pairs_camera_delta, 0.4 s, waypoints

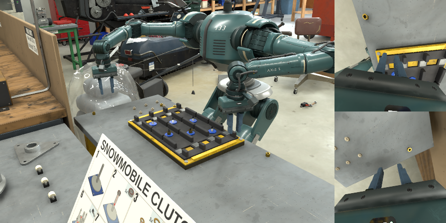R -286 -98 1465, 5 92 40, -95 17 -27, 39. L 236 62 1086, 4 92 40, -97 13 -20, 21. Base. Camera 585, -5 -91 -40

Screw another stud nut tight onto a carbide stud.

R: position x=+0 y=+0 z=+0 | L: position x=+75 y=+14 z=-36 rotation rx=-2.2 ry=-42.0 rz=-18.6 | base forward=+0 left=+0 turn_left=+0.0
